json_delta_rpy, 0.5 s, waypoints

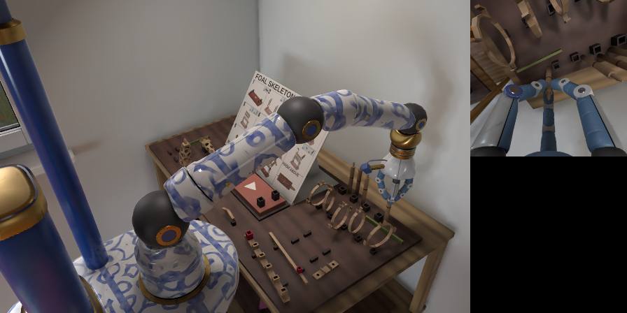R 665 -154 115, 0 0 -100, 87 50 0, 7, tips 0 -11 146, 10 6 146, -10 6 147. Base. Camera -136 -531 833, 48 66 -57, 78 -62 -6

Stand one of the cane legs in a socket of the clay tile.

{"arm": {"position": {"x": -0.8, "y": 0.4, "z": 12.4}, "rotation": {"roll": -0.7, "pitch": -0.3, "yaw": 0.5}, "grip": 0.00, "thumb": {"thumb_x": 0.0, "thumb_y": 12.5, "thumb_z": -6.5}, "index": {"index_x": -15.6, "index_y": -9.5, "index_z": -10.5}, "middle": {"middle_x": 15.5, "middle_y": -9.5, "middle_z": -10.5}}}
